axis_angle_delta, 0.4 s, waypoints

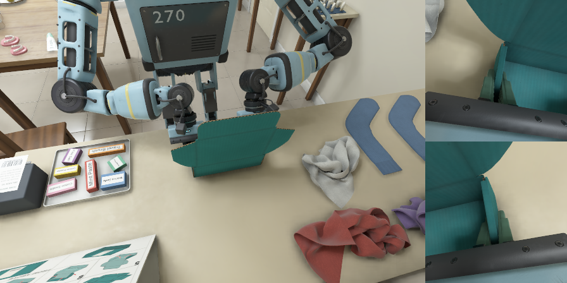R 435 -58 27, 56 0 -83, 0 -100 0, 9. L 438 163 46, 58 0 -82, -1 -100 -1, 9. Base. Camera 805 -91 627, -57 16 -80, 23 97 2

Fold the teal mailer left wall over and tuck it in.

right position: 0.1 -0.2 0.0; rotation: 0.45 -0.89 0.09 1.0; gripper: 0.0
left position: 0.0 0.0 -0.7; rotation: 0.96 0.27 0.10 1.9; gripper: 0.0
base: 0.0 0.0 0.0
